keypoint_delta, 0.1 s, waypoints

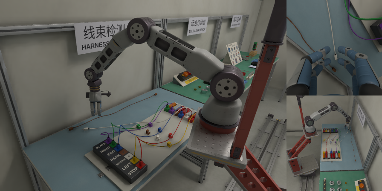R -265 606 980, -1 100 -1, 14 -1 -99, 18, tips 19 -17 147, 18 17 147, -18 17 146, -18 -17 147. Base. Camera 1527, 1 44 90, 100 -3 0

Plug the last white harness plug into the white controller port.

R456552489491499504502500497t500500500i500500500m500500500r500499500 B500500500
